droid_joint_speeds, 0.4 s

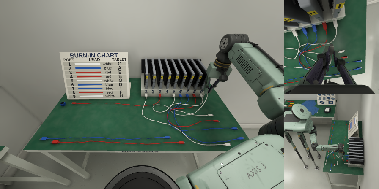R joints 75 103 -83 75 101 -100 14, 702 -360 948, 0 -1 -100, -22 -98 0, 11. Torso joints 617. Base. Head 0 43. Camera 239 0 1351, 73 0 -69, 0 -100 0

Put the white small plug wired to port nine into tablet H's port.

[-0.30, -0.06, -0.01, -0.33, -0.11, -0.01, -0.55, 1.00, 0.000, 0.000, 0.000, 0.000, 0.00, 0.00]
